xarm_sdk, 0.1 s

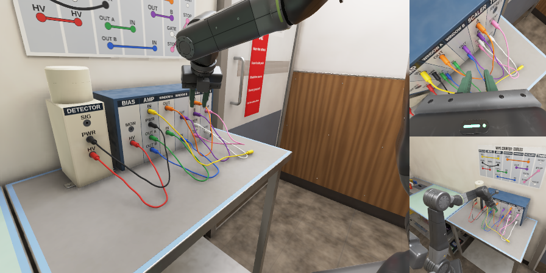R 349 -518 206, 0 -50 -87, -100 -1 0, 28. Base. Camera 450 134 345, -18 -92 -36, -98 18 3
arm.set_servo_cartesian([349.2, -517.8, 205.5, 180.0, -30.0, -89.6])
arm.set_gripper_position(219)
base.move(0.0, 0.0, 0.0)

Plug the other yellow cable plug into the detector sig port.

arm.set_servo_cartesian([318.7, -521.2, 200.7, 179.9, -29.9, -98.1])
base.move(0.1, 0.0, 0.0)
